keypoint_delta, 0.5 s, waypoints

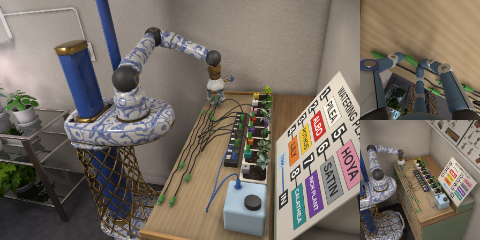R 128 626 1241, 4 99 10, -29 11 -95, 29, tips 0 -46 144, 9 5 147, -10 5 147. Base. Camera 661, -6 50 87, 99 11 0

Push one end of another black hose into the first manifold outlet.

R485506452522457575528489593t500501502i499500500m501500500 B500500500
